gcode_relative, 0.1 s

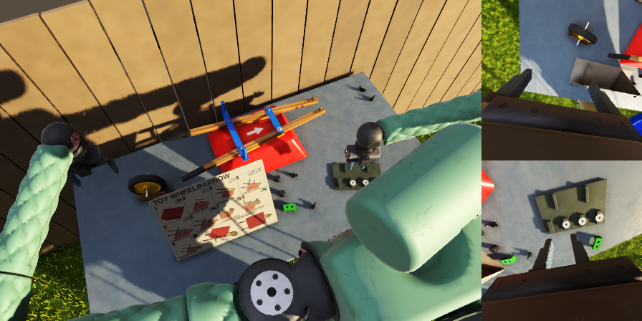R 454 -267 146, 0 0 -100, -34 -94 0, 35. L 627 601 404, 0 0 -100, 0 -100 0, 110. Base. Camera -5 283 1303, 49 -11 -87, -35 -93 -8

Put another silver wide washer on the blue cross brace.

T1 G91 G1 X-2.8 Y-2.1 Z-21.0 A0.0 B0.1 C-0.2 S34.6
